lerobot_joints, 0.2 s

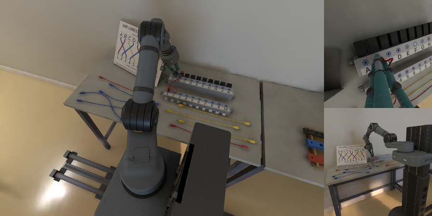R joints 67 12 56 73 -44 54 -13, 111 -654 90, -33 -20 -92, -80 -46 39, 17. Torso joints 837. Base. Camera -37 101 800, 19 -54 -82, -95 -32 0
{"j1.pos": 66.8, "j2.pos": 12.2, "j3.pos": 56.4, "j4.pos": 73.3, "j5.pos": -44.5, "j6.pos": 54.1, "j7.pos": -13.3, "grip.pos": 14, "t1.pos": 837.2, "forward.pos": 0.0, "left.pos": 0.0, "turn_left.pos": 0.0}

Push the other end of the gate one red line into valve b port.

{"j1.pos": 71.8, "j2.pos": 10.2, "j3.pos": 57.0, "j4.pos": 67.9, "j5.pos": -33.9, "j6.pos": 59.2, "j7.pos": -26.6, "grip.pos": 26, "t1.pos": 837.0, "forward.pos": 0.0, "left.pos": 0.0, "turn_left.pos": 0.0}
